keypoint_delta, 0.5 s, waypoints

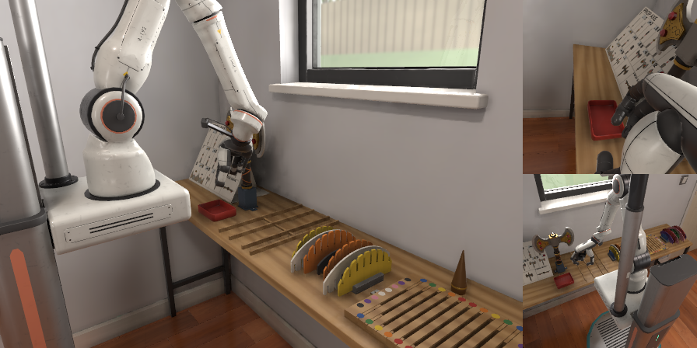R -158 385 1185, -33 94 -1, -9 -2 100, 28, tips 23 32 155, 23 101 157, 9 62 105, -14 57 94, -31 55 84. Base. Camera 555, -1 29 96, 100 4 0

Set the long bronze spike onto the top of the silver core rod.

R620491467517508525559510510t500500500i500500500m500500500r500500500l501500499 B500500500
